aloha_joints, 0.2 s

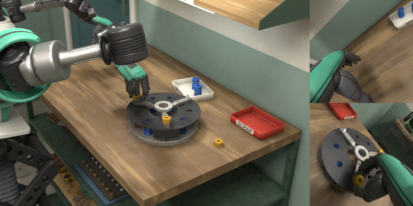R joints 118 39 -114 122 79 -105 147, 424 -178 94, -1 -1 -100, 36 -93 1, 24, tips 15 25 124, 23 65 125, 7 64 125, -10 40 66, -21 39 60. L joints 77 56 -61 126 54 -89 62, 485 154 149, 0 -1 -100, -100 0 0, 96, tips 15 12 123, 21 -106 124, 4 -106 125, -13 -107 122, -28 -104 102. Torso joints 238. Base. Camera -244 -1310 796, 48 73 -48, 84 -55 0
[1.346, 0.972, -1.067, 2.192, 0.938, -1.556, 1.083, 1.00, 0.015, 0.012, 0.123, 0.021, -0.106, 0.124, 0.004, -0.106, 0.125, -0.013, -0.107, 0.122, -0.028, -0.104, 0.102, 2.059, 0.685, -1.982, 2.122, 1.379, -1.841, 2.565, 0.25, 0.015, 0.025, 0.124, 0.023, 0.065, 0.125, 0.007, 0.064, 0.125, -0.010, 0.040, 0.066, -0.021, 0.039, 0.060, 0.238, 0.000, 0.000, 0.000]

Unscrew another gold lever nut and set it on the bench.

[1.346, 0.973, -1.066, 2.193, 0.938, -1.556, 1.083, 1.00, 0.015, 0.012, 0.123, 0.021, -0.106, 0.124, 0.004, -0.106, 0.125, -0.013, -0.107, 0.122, -0.028, -0.104, 0.102, 2.066, 0.702, -1.988, 2.151, 1.343, -1.820, 2.511, 0.22, 0.015, 0.025, 0.124, 0.023, 0.061, 0.125, 0.007, 0.059, 0.125, -0.010, 0.040, 0.066, -0.021, 0.039, 0.060, 0.238, 0.000, 0.000, 0.000]
